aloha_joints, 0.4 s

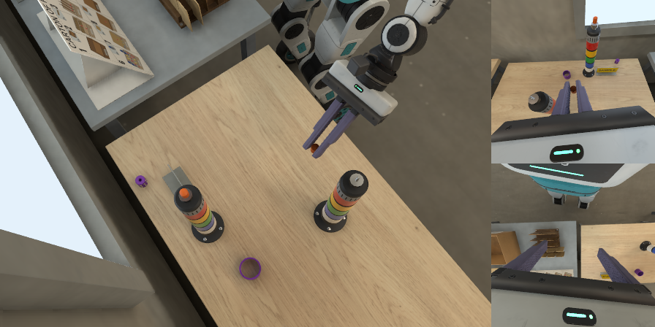R joints 129 4 -83 90 -51 98 -89, 300 52 482, 0 0 -100, 0 100 0, 128. L joints 5 145 -49 116 -138 -5 95, 414 596 357, 67 23 -70, 32 -95 0, 15. Torso joints 387. Base. Camera 632 824 1132, -10 -31 -94, -91 41 -4
[0.093, 2.533, -0.863, 2.032, -2.400, -0.081, 1.663, 0.12, 2.245, 0.069, -1.449, 1.569, -0.891, 1.710, -1.550, 1.00, 0.387, 0.000, 0.000, 0.000]

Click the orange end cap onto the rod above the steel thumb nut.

[0.145, 2.558, -0.941, 1.918, -2.861, -0.204, 2.126, 0.05, 2.243, 0.071, -1.450, 1.573, -0.892, 1.707, -1.549, 1.00, 0.388, 0.000, 0.000, 0.000]
